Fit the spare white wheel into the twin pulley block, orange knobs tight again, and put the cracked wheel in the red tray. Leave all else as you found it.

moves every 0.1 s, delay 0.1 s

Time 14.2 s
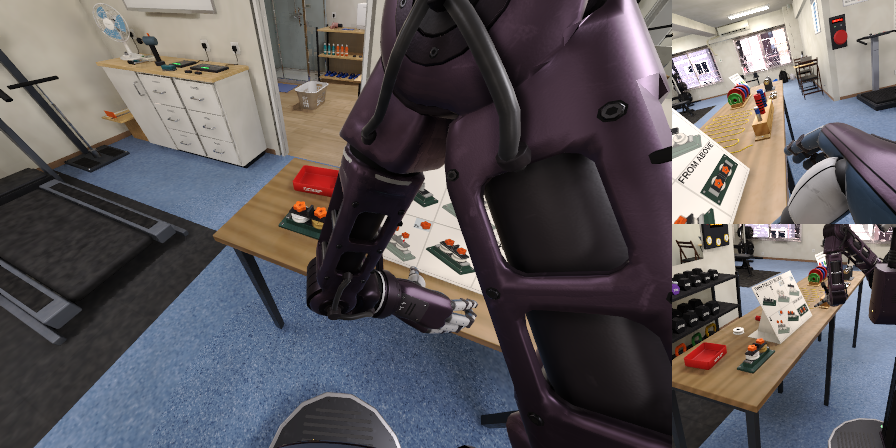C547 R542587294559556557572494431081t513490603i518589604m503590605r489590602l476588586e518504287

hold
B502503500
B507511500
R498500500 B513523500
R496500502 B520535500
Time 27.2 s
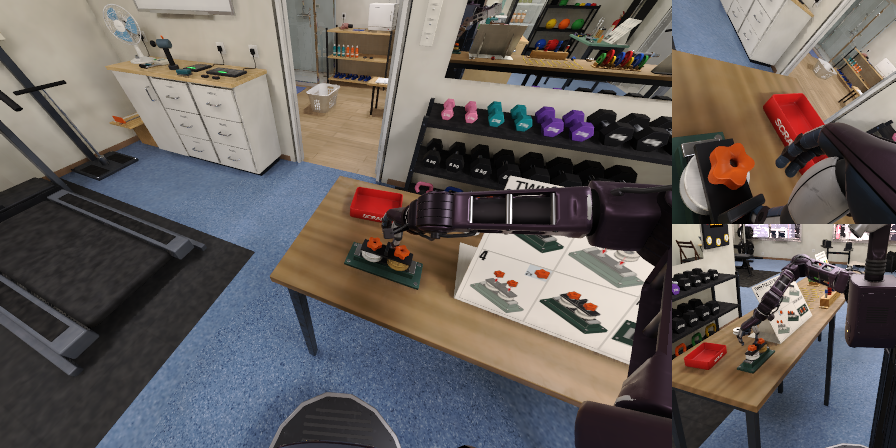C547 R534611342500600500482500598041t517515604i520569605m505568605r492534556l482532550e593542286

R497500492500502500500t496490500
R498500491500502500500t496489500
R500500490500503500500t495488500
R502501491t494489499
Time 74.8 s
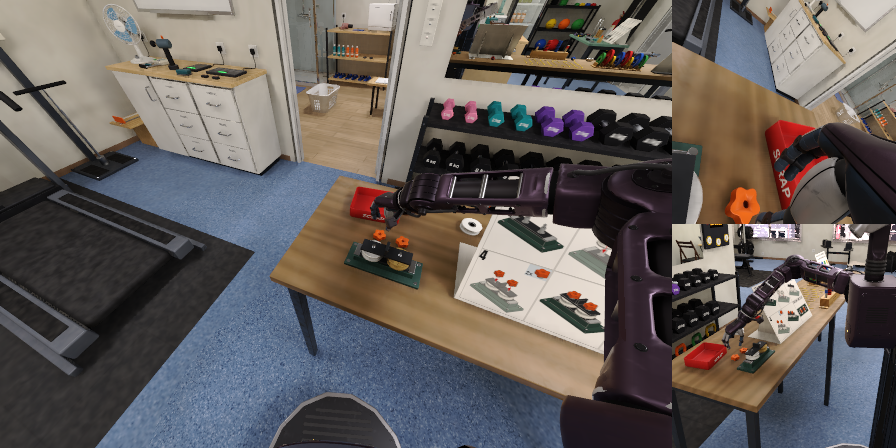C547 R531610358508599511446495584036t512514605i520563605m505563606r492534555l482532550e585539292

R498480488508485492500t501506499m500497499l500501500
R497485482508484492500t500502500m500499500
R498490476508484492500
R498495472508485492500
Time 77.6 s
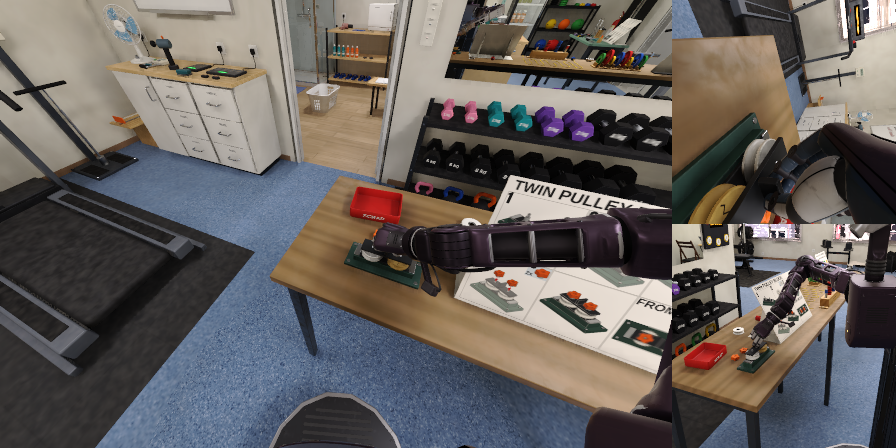C547 R531612334519583552406500534003t513531604i520547606m505547605r492534554l482533549e599544281

Ri498488495m499490495l501500498
Rr500500498
Rr500500498l500500498
Rt502522490r500500498l500500498
R499498499
R499492499r500500498l500500498e499490499
R498486500
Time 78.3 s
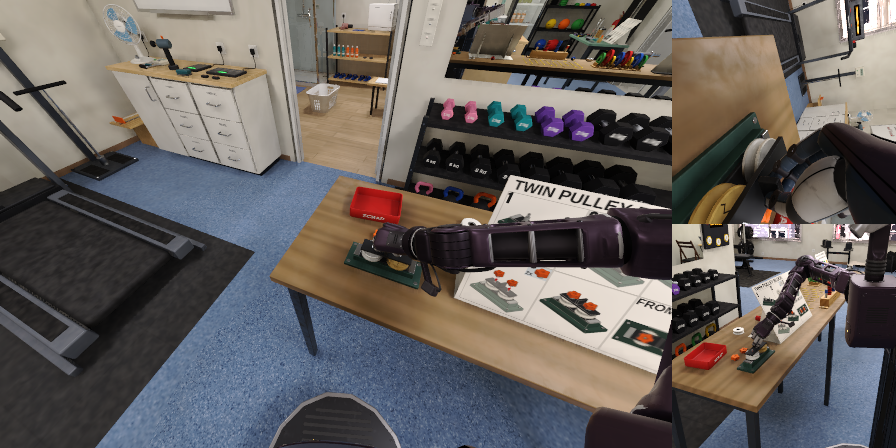C547 R531611334519583552406500534003t513531604i521547606m505546605r492534551l482533546e599543280

R494482499
R488484497r500501498l500501499
R474487494
R460493491
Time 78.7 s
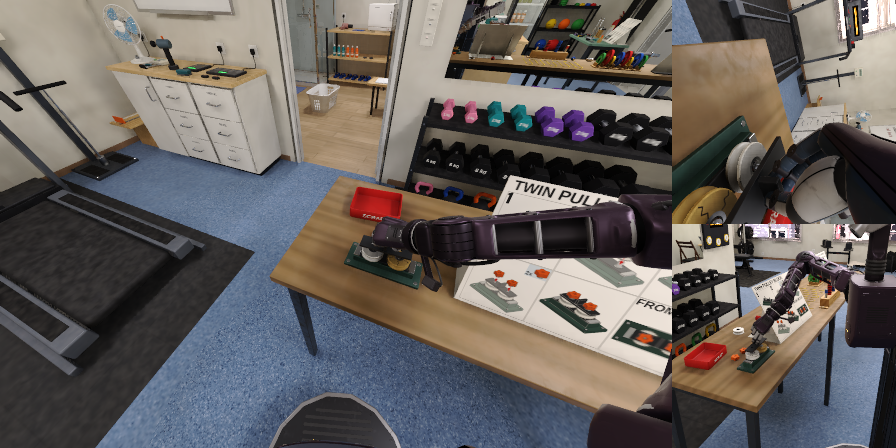C547 R528606334519583552406500534003t513531604i521547606m505547605r492534548l482534544e596539283

R448497489
R443500488r499501499l500501499
R443505487
R447512487e451513532
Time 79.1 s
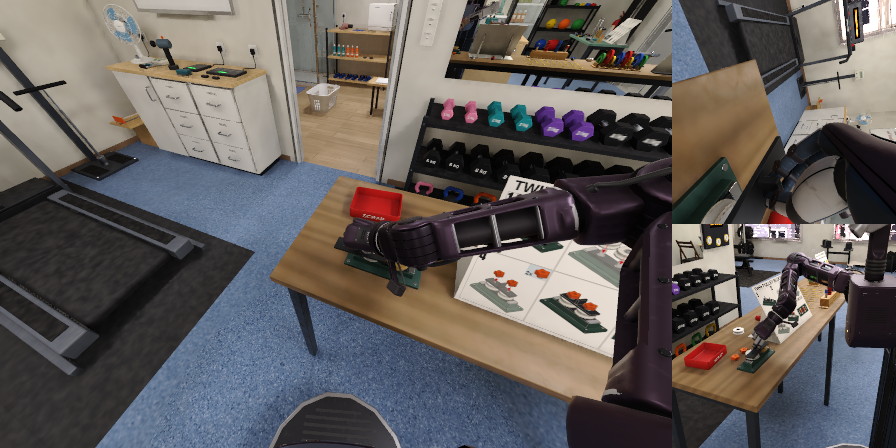C547 R508605330519583552406501534003t513531604i521547606m505547605r492535547l482535543e580541296

R463527491e464525523
R480539495e479534514
R494539498e493535506
R499530498
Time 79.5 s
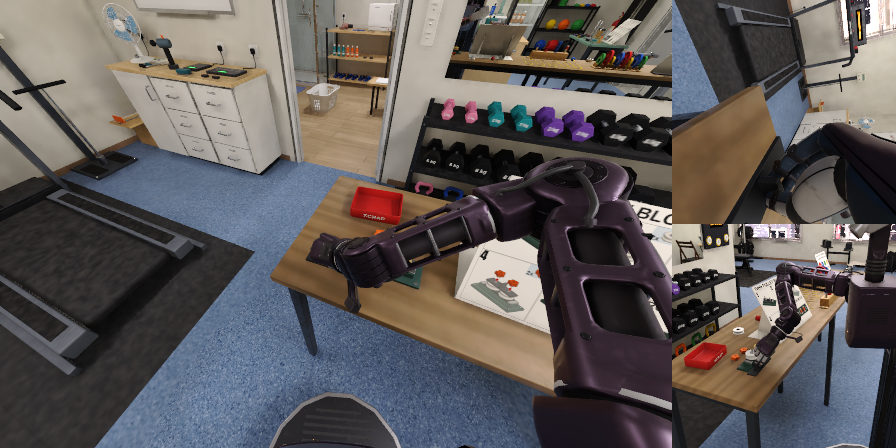C547 R495617327519583552406501534003t513531604i521547606m505547605r491535547l482535543e569552303

R500523498
R499517498
R499510499
R499504499t502517494i497491497m499492496r500501500
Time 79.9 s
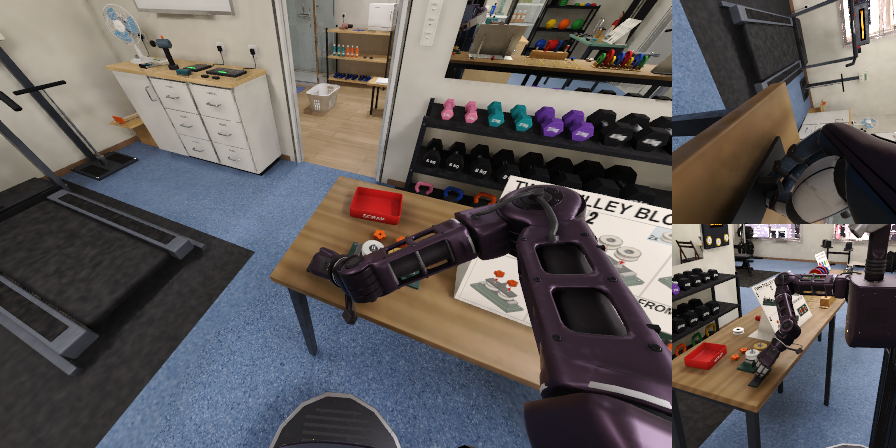C547 R495626327519583552406500534003t513531604i521547606m505547605r491535547l482535543e568559303

Rt500506498i499497499m500497499r500501500
R499500499499500500500t500499500i500501500m500501500r500499500
Rt500497500i501503500m500503500r500499500
Rt500495500i501505500m500505500
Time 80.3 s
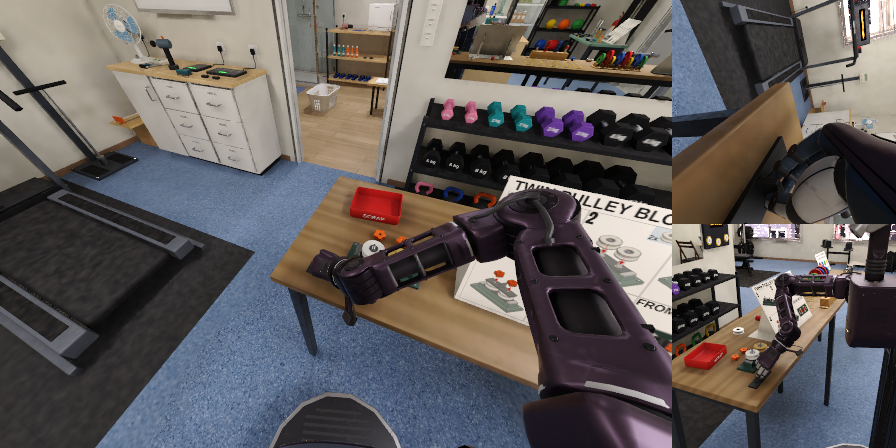C547 R495626327519584552406500534007t513529605i521548606m505548606r491535547l482535543e569559303

Rt500488499i501514499m500514499r500499503l500499503
Rt500490500i501515499m500511500
Rt500494500i500514499m500507500r500499506l500498505
R499499500i498505499l500500503
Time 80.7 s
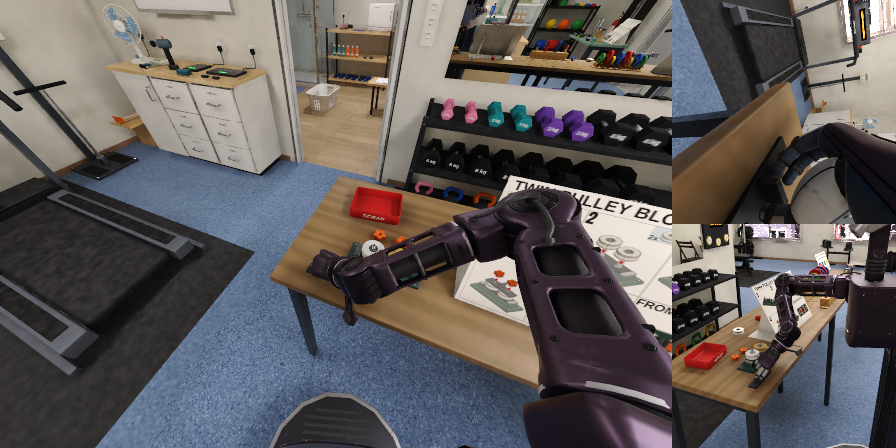C547 R495626327519584552406500534030t513519604i521563605m505560605r492534551l481534546e569559303

Ri498498500
Ri499496501r500500502l501500501
Ri500496501r500500502l501500501
hold
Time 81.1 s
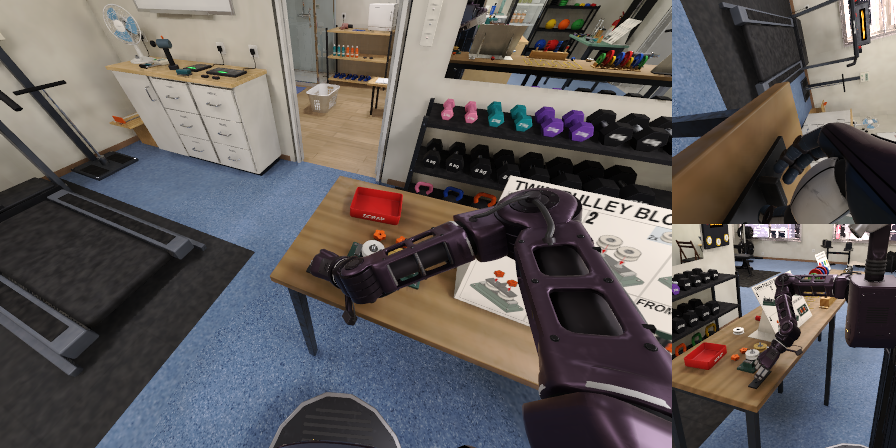C547 R495626327519584552406500534029t513519604i520561605m505560605r492534554l482533548e569559303

Rl500500501
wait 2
R499492499
R499483499500501501500
R499475500499504504500
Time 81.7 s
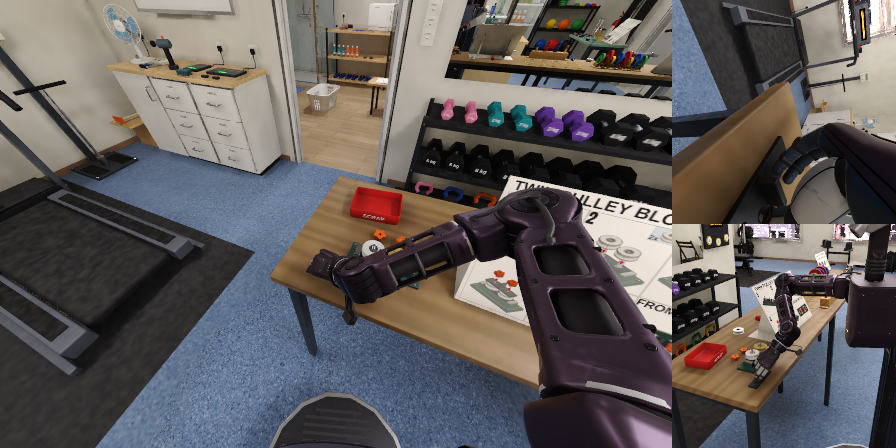C547 R495624327519583552406500534028t513519604i520560605m505560605r492534555l482533549e569557303

R500473500498508507500t500494500i500506500m500506500
R500472500497512510500t500482500i500518500m500518500
R500474500496514511500t500478500i500522500m500522500
R502476501495514512500
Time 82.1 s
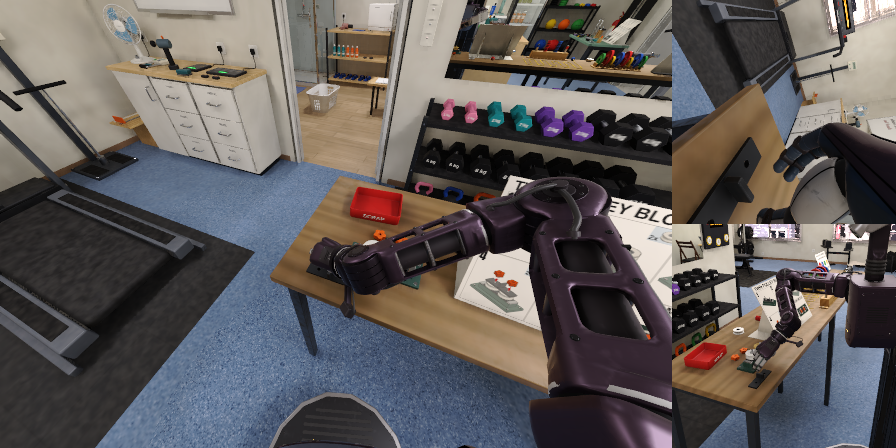C547 R495614327515587547411491545049t513509605i520571606m505571606r492534555l482533549e572553302

R505479501496514512500
R508483501496515512500
R511486501496515513500
R515489502496515513500e518502489
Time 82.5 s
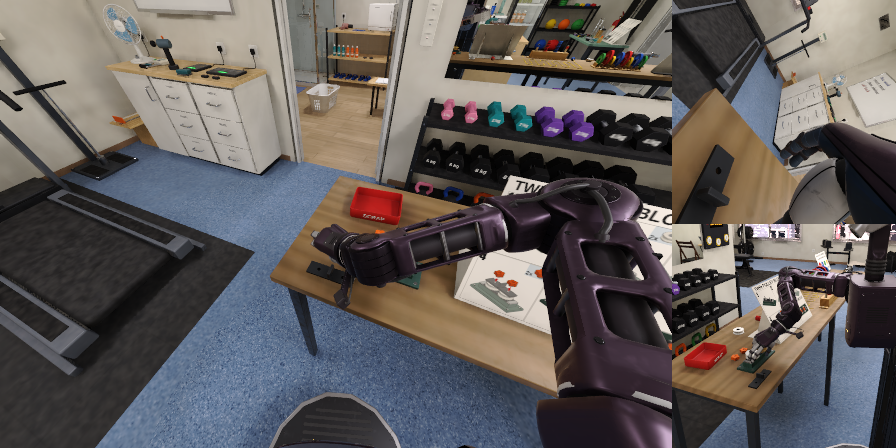C547 R497606327509592539425481563074t513496604i520582605m505583605r492534555l482533549e578553299

R518492502496515512500
R521495502495515512500
R523497502495514512500
R525498502496514513500
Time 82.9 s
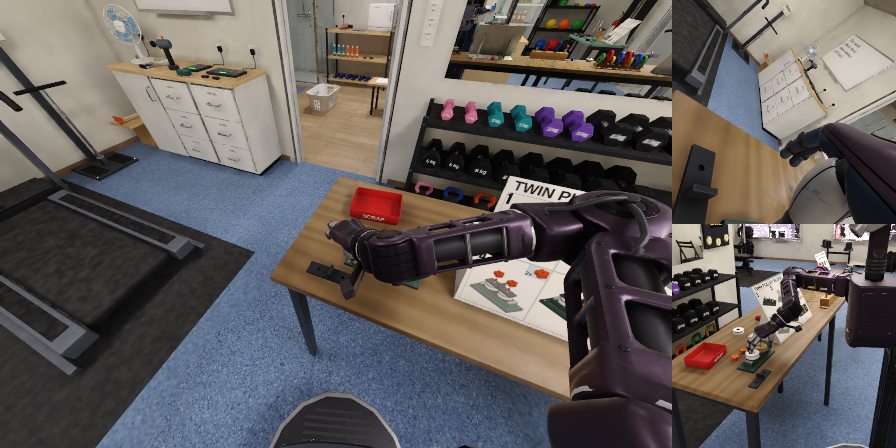C547 R505603328499595531444474578074t513496604i520582605m505583605r492534555l482533549e587555293

R525499502496515513500
R525499502496515512500
R525499503496515512500
R525500503496515512500
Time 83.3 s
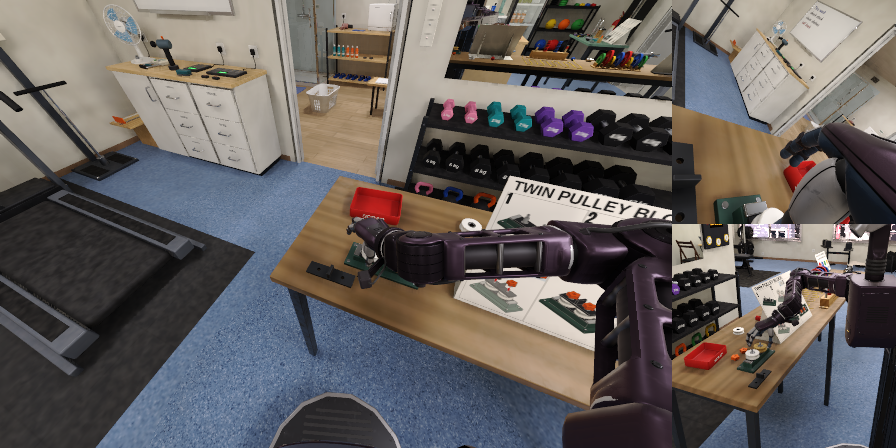C547 R515603329488596527466470589074t513496604i520582605m505583605r492534555l482533549e596559284

R525501502496515513500
R525501502496514512500
R525501502495514512500
R525501502495515512500
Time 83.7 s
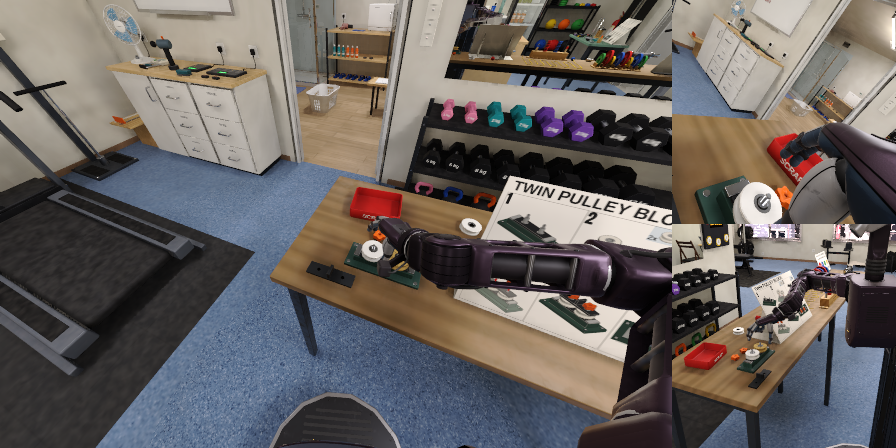C547 R525603330477594525490472595074t513496604i520582605m505583605r492534555l482533549e603561275

R524502501496515513500
R522504502496515513500
R520507502496515512500
R516510501496515512500
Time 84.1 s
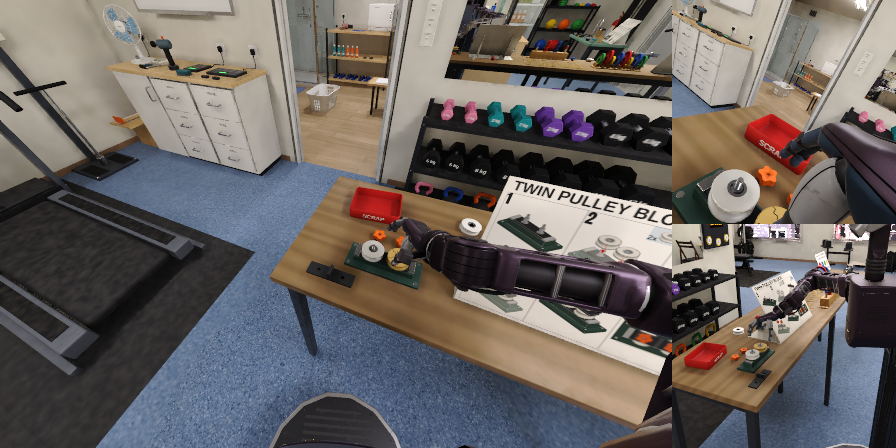C547 R535604331465590525515479597074t513496604i520582605m505583605r492534555l482533549e608563267

R512513500496514512500
R507518500496513511500
R502521500496512510500t500503500i500497500m500496500l500499501
R500521500497508507500t500505501i500498500m500498500e497509502
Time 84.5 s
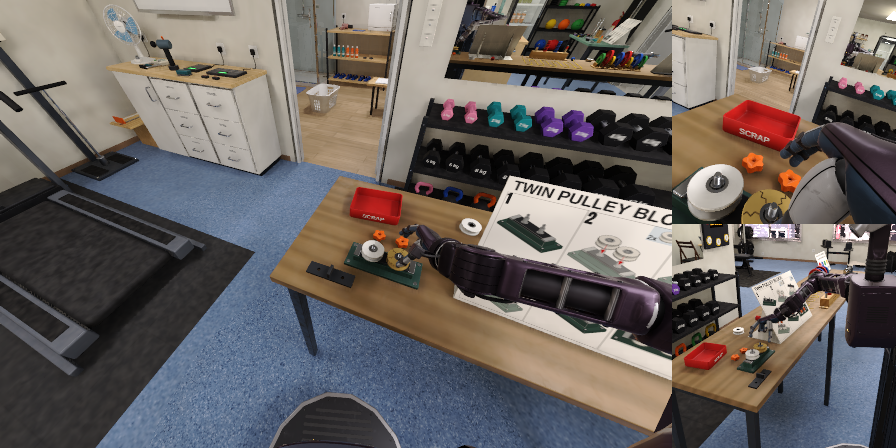C547 R539610331456585528536488593074t513496604i520582605m505583605r492534555l482533549e608567265

R499518500499504503500t500503500i500497500m500497500e498508501
R498515499t500505500i500498500m500498500e499516496
R498514499t500498500i500501500m500500499e498526491
R500509499t500499500i501500500m500499500e499520491
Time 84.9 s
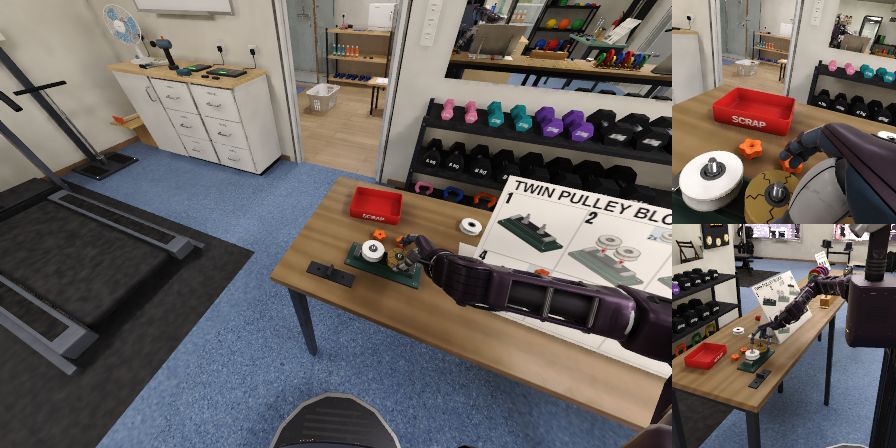C547 R539617331453584529541492591065t513502605i520579605m505579605r492534555l482532550e607573264

Ri501500500e500510494
Ri500499500
Rt500504500i499495500m500494500
Rt500510500i499488500m500488500
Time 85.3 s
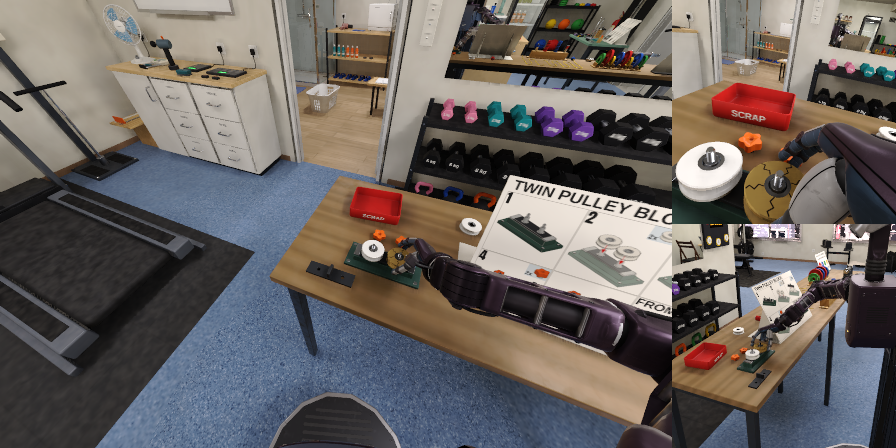C547 R539619331454584529541492591066t513500605i520579605m505579605r492534555l482532550e607576262

Rt500510500m500488500
Rt500510500i500489500m500489500
Rt500497500i500502500m500495500
Rt500502500i500499500m500499500
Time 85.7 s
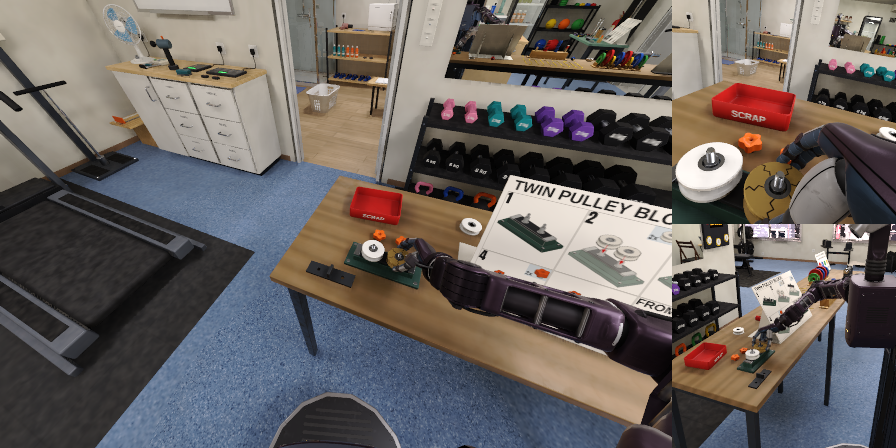C547 R539619331454584529541492591051t512506605i520572606m505567606r492534555l482532550e607576262

R498500499t501509500i499496500m500496499r500500498l501501498
Rt501516498i499492499m500494498
Rm500493498r500500497
Rt501514498i499491499m500491498l501500498
Rm500490498r500500498
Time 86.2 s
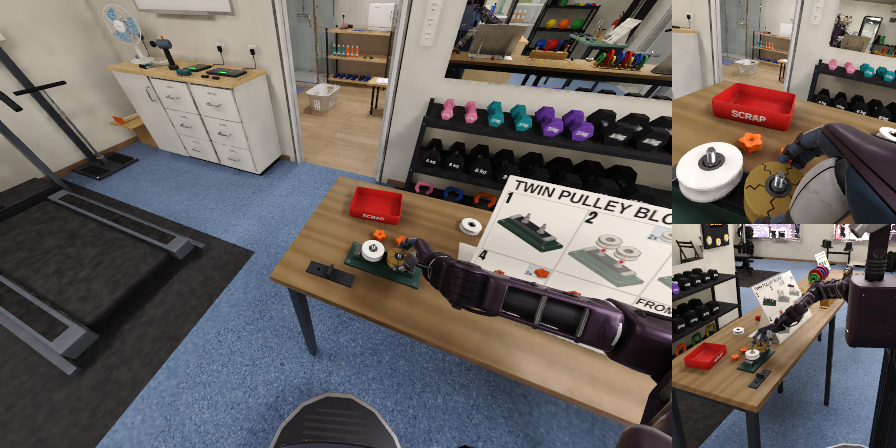C547 R539619331454584529541492591047t513510604i520571605m505568605r492534552l483533547e607576263

Rr500500498l500500498
Rr500500498l500500498
hold
Rr500500498l500500498
hold
R499496499
R499489499r500501498l500501499
R499483499
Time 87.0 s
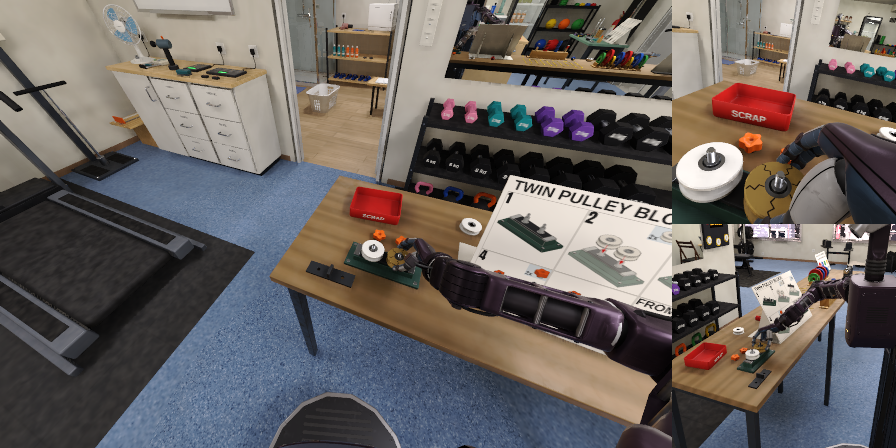C547 R539618331454584529541492591047t513510604i520571605m505567605r492533549l482533544e607575262

R499480499
R499480501
R498480503500501500500
R497484512500504500500
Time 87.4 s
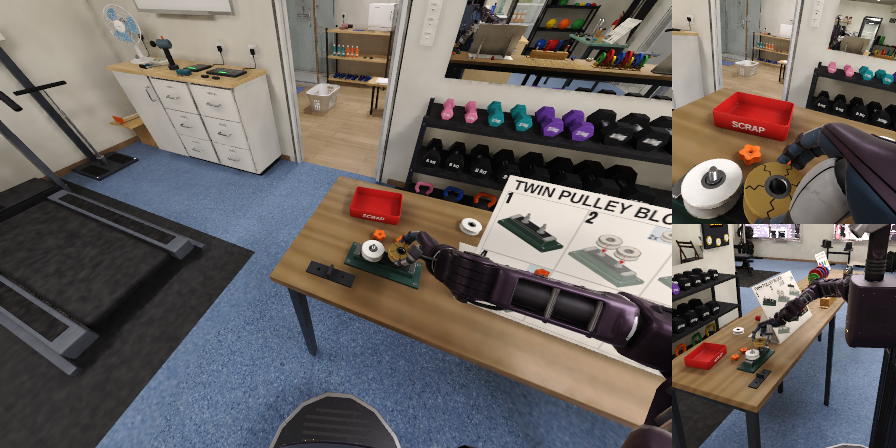C547 R539610332453584529541492591047t513509604i520571605m505567605r492534548l482534543e608572264

R496491524500507500500m500492498r500501499l500501499
R495496537500511500500
R493498546500514500500
R492498551500515499500e470505540
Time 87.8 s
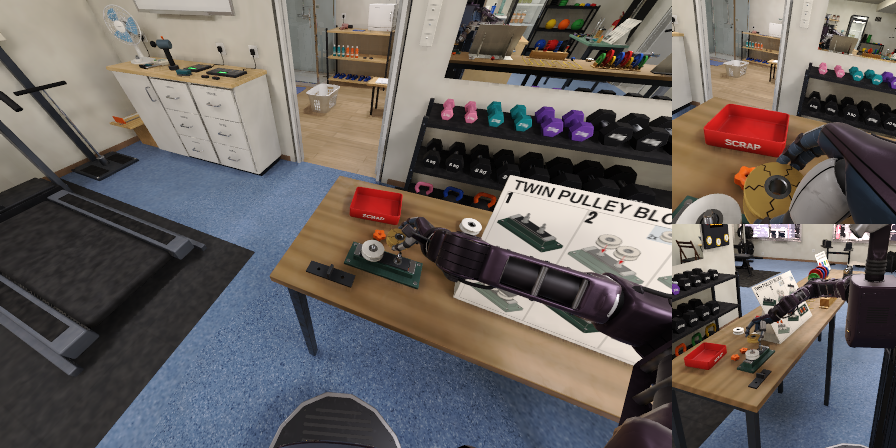C547 R538607343457584533551492586047t513509604i520570605m505567605r492535547l482535543e601574274

R492499553501515499500e467498541
R492499553501516499500e465488541
R492499552501516499500e463480540
R492499552501516499500e460475538
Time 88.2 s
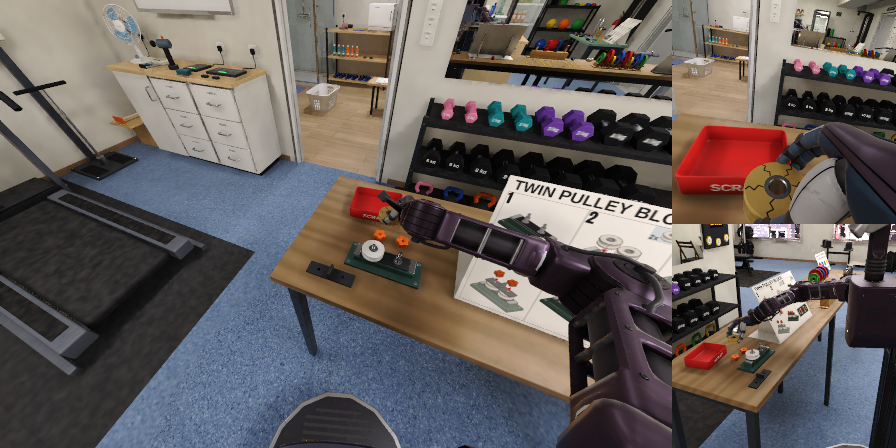C547 R535607364465584542568492573047t513509604i520570605m505567605r492535547l481535543e587570290

R492501553501516499500e454475536
R493503551501516499500e448479533
R494506545501515499500e447486527
R495509534501513500500e454494519
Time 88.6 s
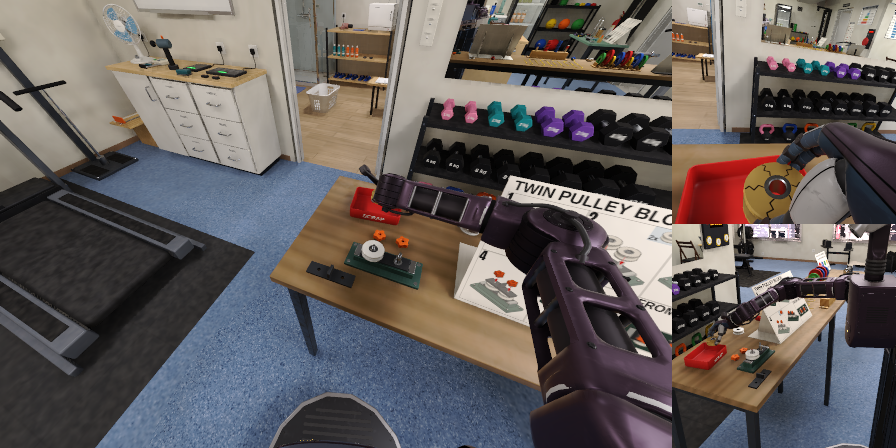C547 R533609385475584548582491557047t513509604i520570605m505567605r492535547l481535543e568563303

R497511520501510500500e465498512
R499510508501507499500t499514499i500492500r499501500e480504505
Re491503502
R499502499500501500500
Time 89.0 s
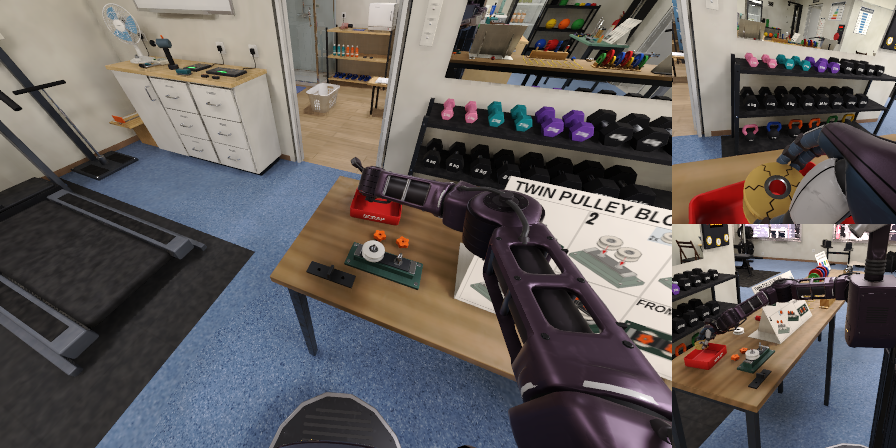C547 R532613393482584551588491546047t513509604i520570605m505567605r491536547l481535543e558563306

hold
hold
R498505499501500500500
R498511499502500500500
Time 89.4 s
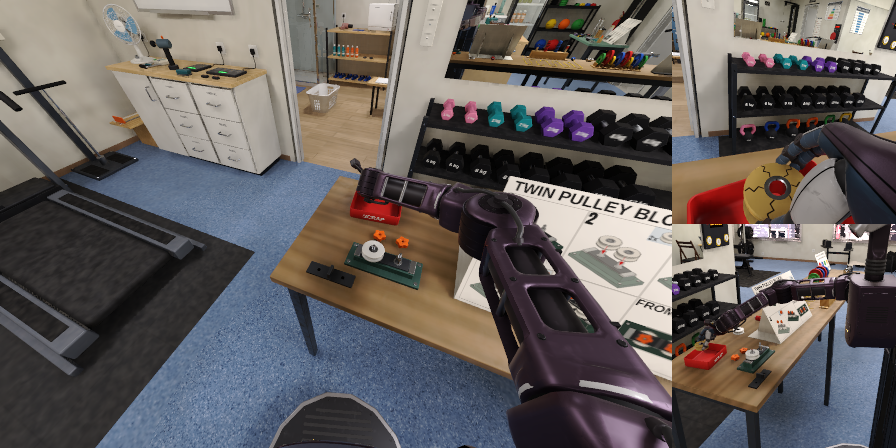C547 R532613393482584551588491546047t512508604i520570606m505567605r491536547l481535543e558563306

R498518499502500500500
R498520500502500500500
R498521499502500500500t502515499
R498518499
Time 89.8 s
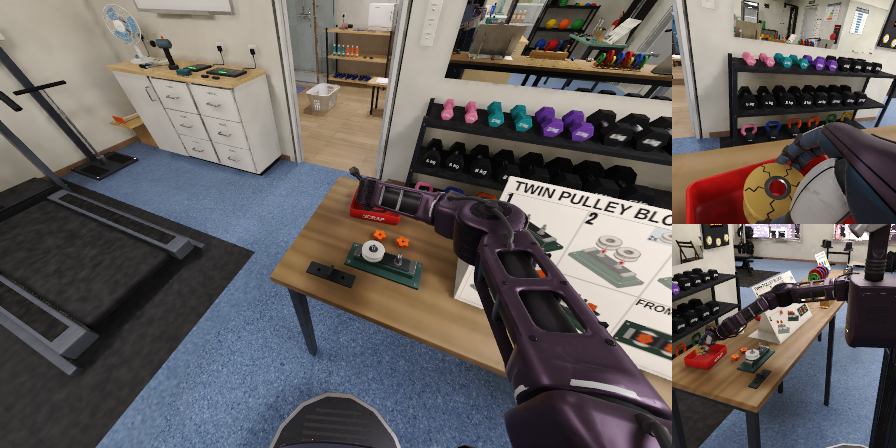C547 R531621393481582554589490546047t512508604i520570606m505567605r491536547l481535543e556568306

R499516499
R499513499
hold
R499501499t500511499i499494499m500494498
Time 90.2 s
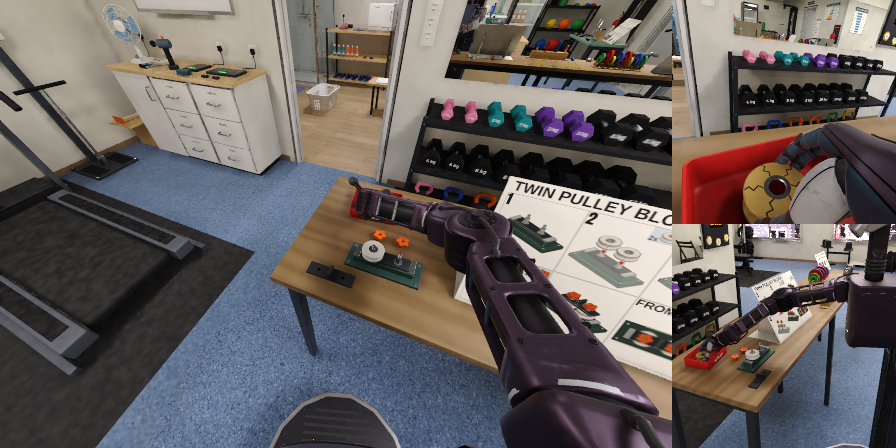C547 R531627393482582554589490545047t513509604i520570606m505567605r491536547l481535543e554572305

R499499499t500504500i500498500m500498500
Rt500499500i500501500m500501500
Rt500497500i500503500m500503500
Rt500495500i500505500m500505500
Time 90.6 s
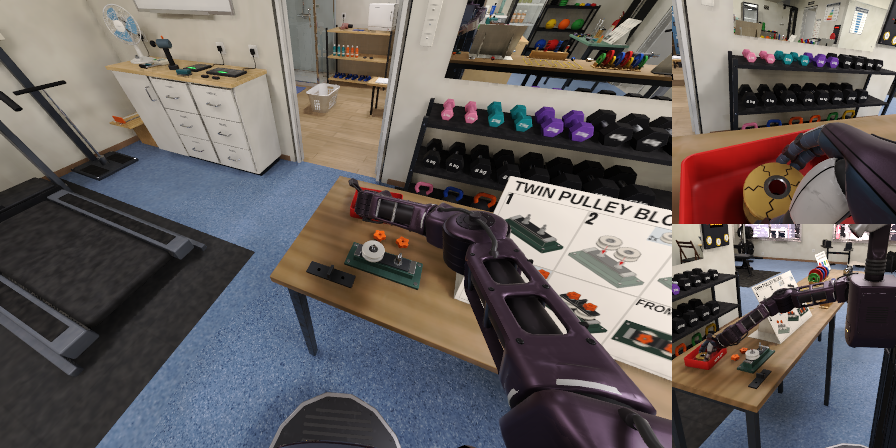C547 R531627393482582554589490545050t513507604i520571606m505567605r491536547l481535543e554572306

Rt500492500i500509500m500511500r500499504l500499503
Ri500505500m500509500r500499503
Rt500497500r500498506l501498505
Ri500499500m500501500r500500503l500499502
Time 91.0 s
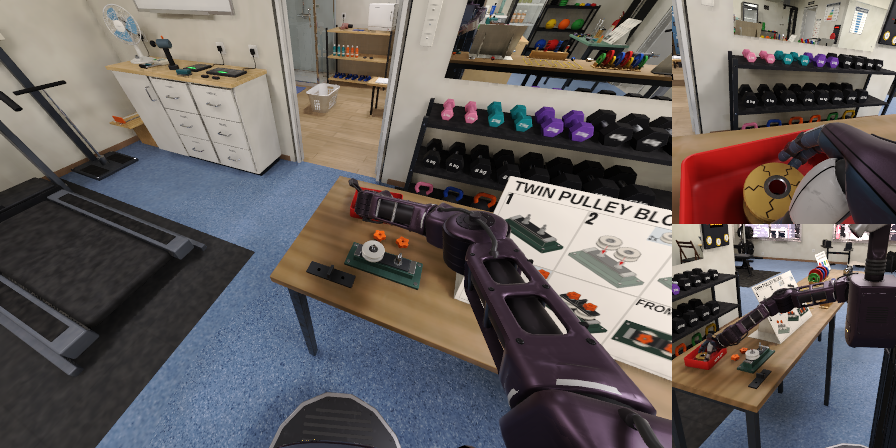C547 R531627393482582554589490545066t513500605i520579606m505577605r491535550l481534545e554572306

Rt500501500r500500503l501498503
Rr500500502l501499502
hold
Rr500500502l500500501
hold
Rr500500501l500500501
hold
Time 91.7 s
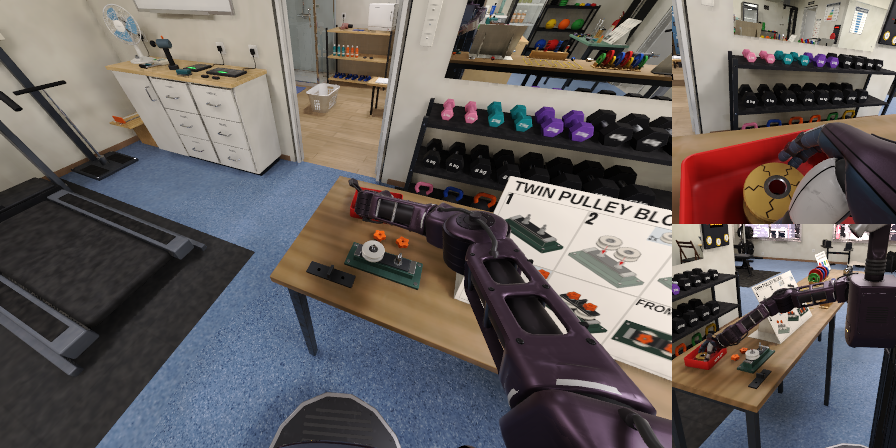C547 R531627393482582554589490545065t513500604i520578606m505578605r491534555l482532550e554572306

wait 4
R499490500
R499481500
R499473499
R501473498
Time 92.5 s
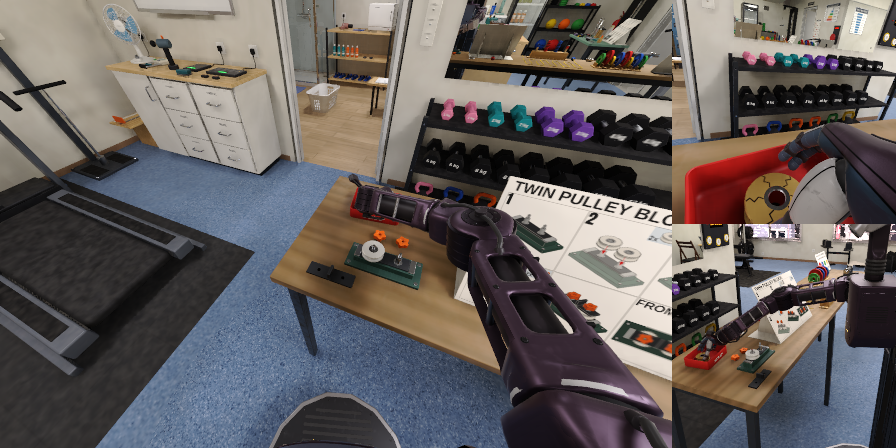C547 R531622393481582554588490545065t513500604i520578606m505578605r491534555l482532550e556568306

R508474496499505500500e508480501
R515478493499510500500t500496500i500505500m500505500e505478502
R522482491498515500500e504478501
R525485489498517501500e502479502
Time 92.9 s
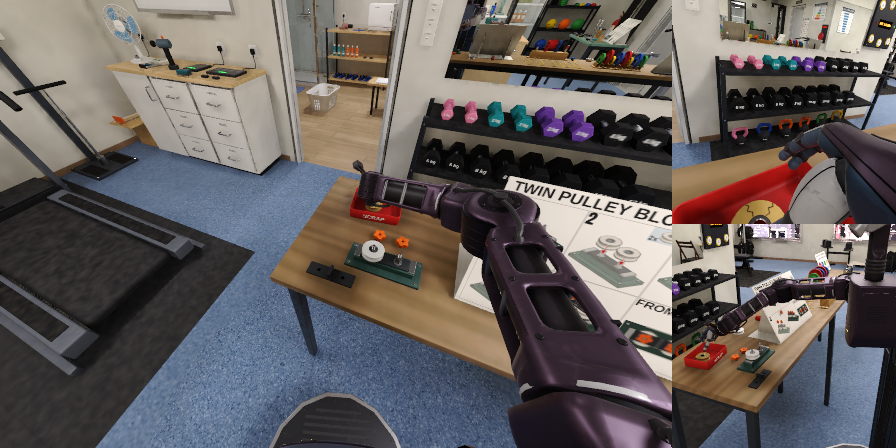C547 R537612391488583555593491535072t513498605i520582606m506581606r491534555l482532550e559560306

R523489490498516501500e500481501
R517491492499512500500e499484501
R508496495499507500500e498493501
R502498498e499498500
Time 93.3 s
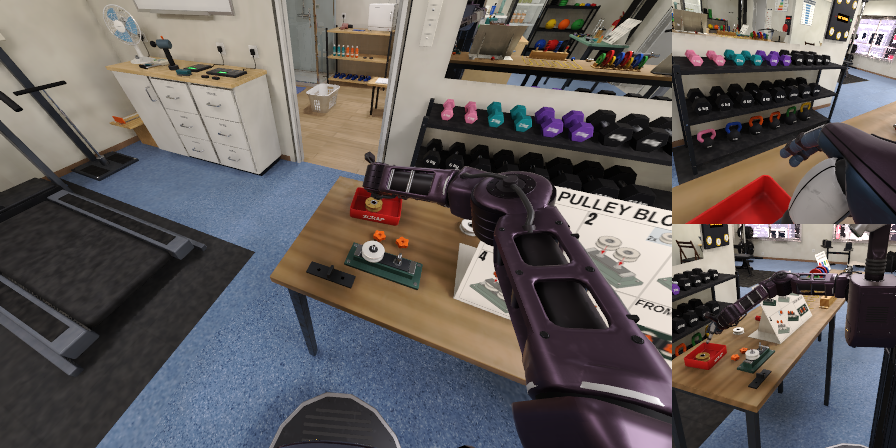C547 R545609388496583555598492519074t513496604i520583606m506582605r491534555l482532550e559554307

Re500500500
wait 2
R500499499
R501499499
R502499498 B501502500
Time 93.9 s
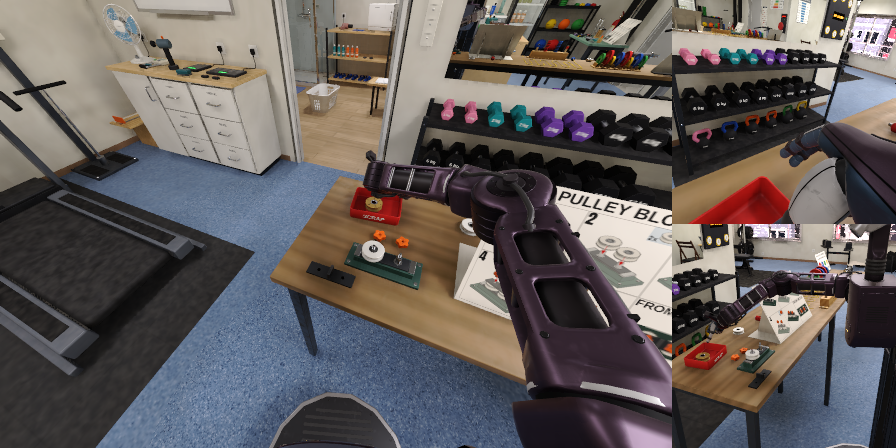C547 R545609388496584555598493518074t513496604i520583606m506582605r491534555l482532550e559554306

R502499497 B501503501
R503499497 B502504501
R504499496 B502504501
R507499495 B503505501
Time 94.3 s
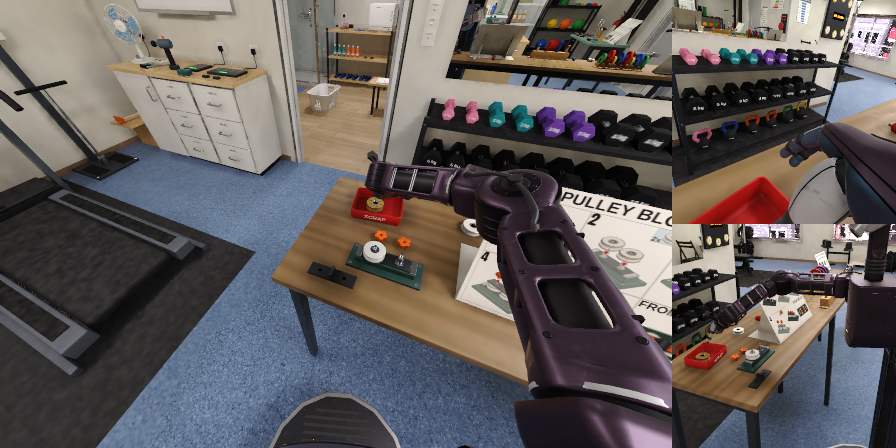C547 R546609388496584555598492518074t513496604i520583606m506582605r491534555l482532550e561554306

R508500495 B503506502
R508499494500501499500 B504507502
R508499494 B504507502
R510499493 B504508503
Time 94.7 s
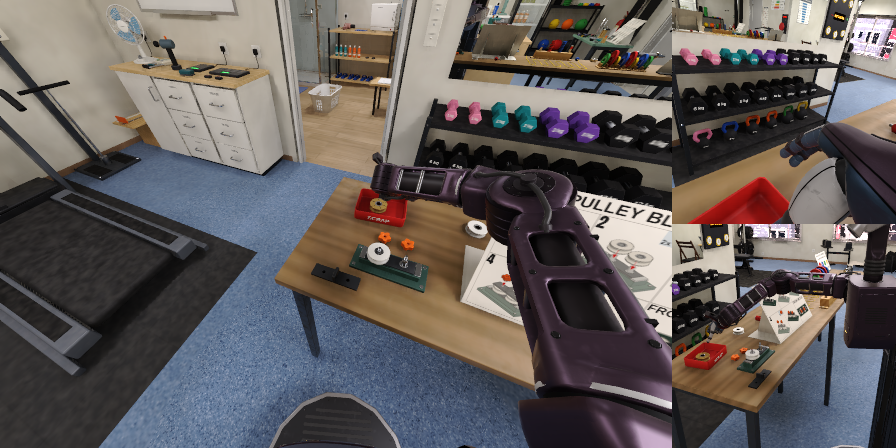C547 R550609386497584555598492517074t513496604i520583606m506582605r491534555l482532550e564553305

R512500493 B505509503
R512499492 B505510503
R512499492500501500500 B506511503
R514499491 B506511503
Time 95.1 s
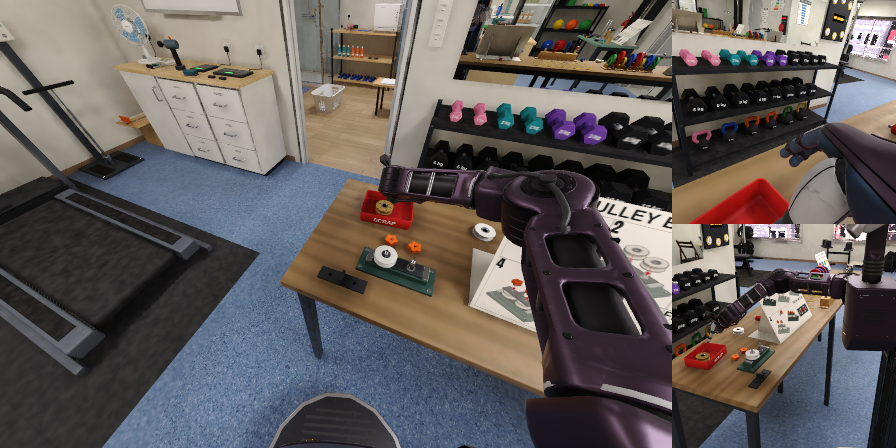C547 R555609383497584555598492517074t513496604i520583606m506582605r491534555l482532550e569552303

R515499490 B506512503
R516500490500501500500 B506512504
R516499490 B506513504
R516499490500501500500 B507513504
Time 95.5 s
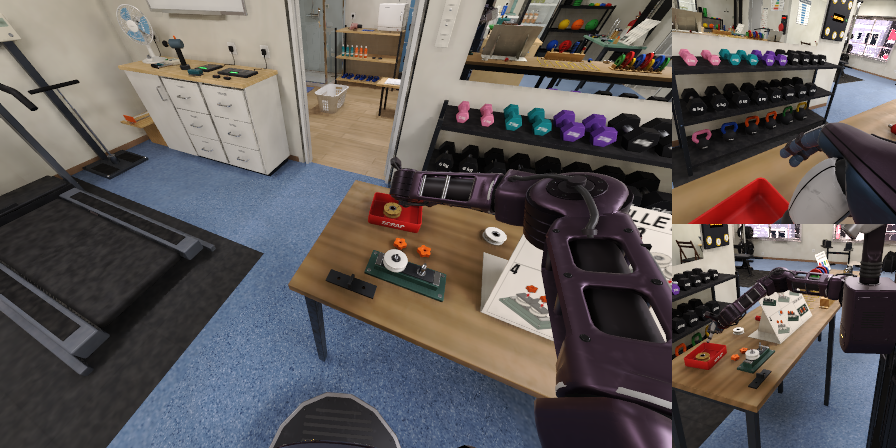C547 R561609380498584555598492516074t513496604i520583606m506582605r491534555l482532550e575551301

R518499489 B507514504
R519499488500501500500 B508514504
R519500488 B508515504
R519499488500501500500 B508515504
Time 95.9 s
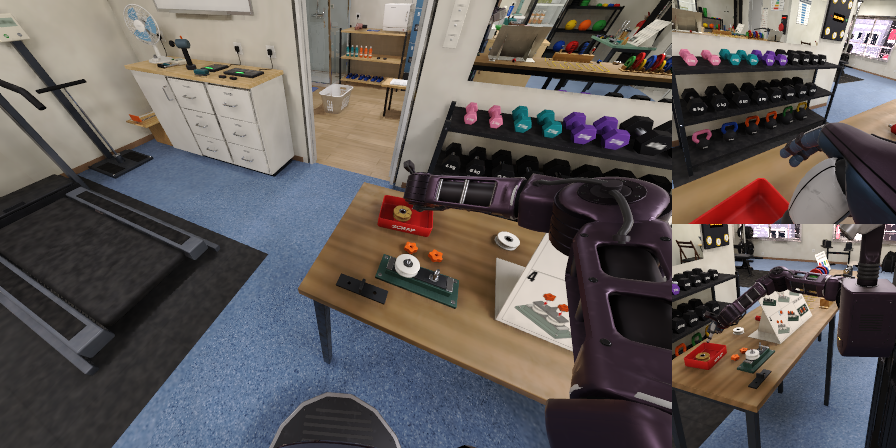C547 R569609375499583555599492515074t513496604i520583606m506582605r491534555l482532550e582550296

R519499488500501500500 B508515505
R519499487e515495488 B508515505
R520500487500501500500 B508516504
R521499487 B508517504
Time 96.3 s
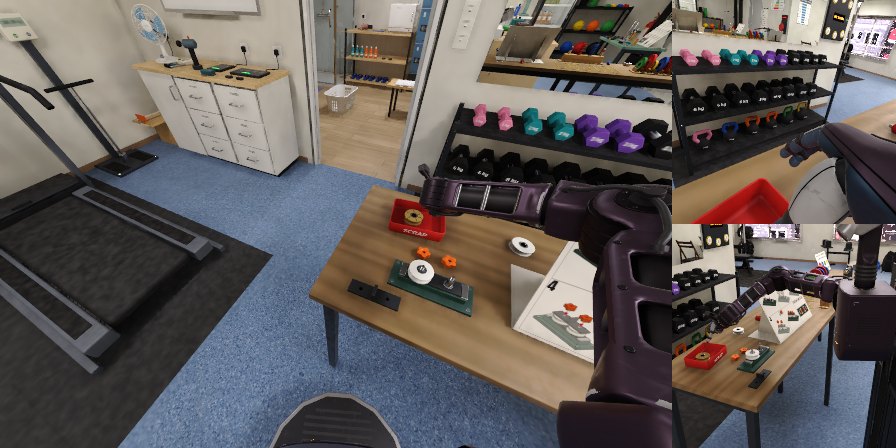C547 R577609371499583555599492514074t513496604i520583606m506582605r491534555l482532550e588548292

R520498487500501500500 B508516505
R519499486500501500500 B508516505
R520500486 B509516505
R521500486500501500500 B509516504
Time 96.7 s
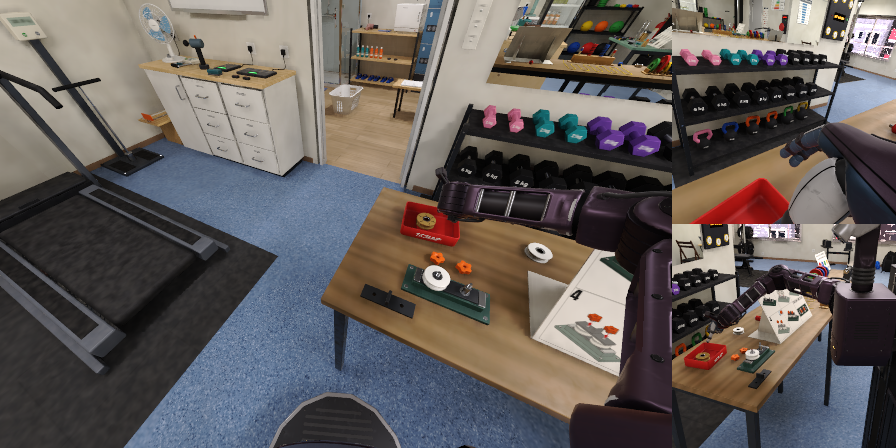C547 R586609366500583555599492512074t513496604i520583606m506582605r491534555l482532550e594548286

R520499487 B509516505
R520499487500501499500 B508516505
R519499487500502499500 B508516505
R519499486 B508516504
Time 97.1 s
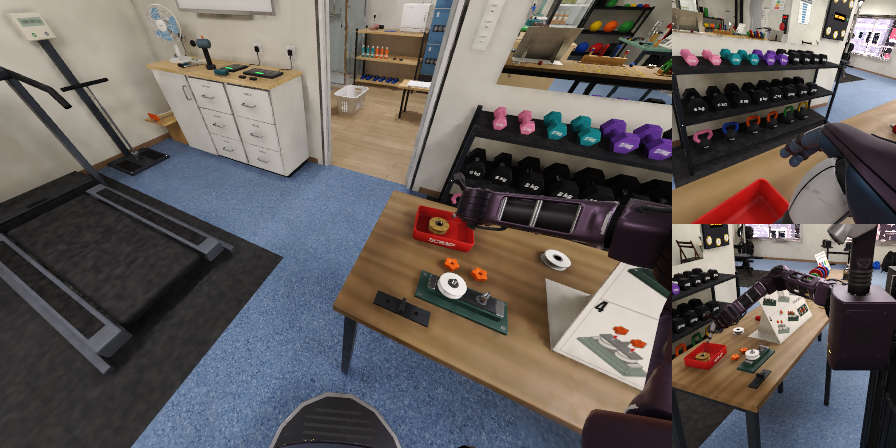C547 R594609361501583555599492511074t513496604i520583606m506582605r491534555l482532550e599548280

R518499486500501500500 B508515504
R518499487 B508515504
R518499487500501500500 B508514504
R518499488 B507514504
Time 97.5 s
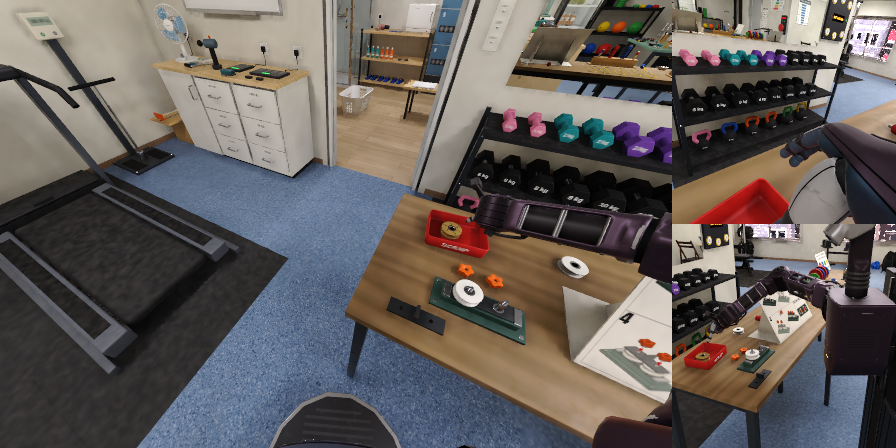C547 R602609356502583555599492510074t513496604i520583606m506582605r491534555l482532550e604549273

R516499489500501500500 B507514504
R516500488 B507514504
R514499489500501500500 B507512504
R514500489 B506512504
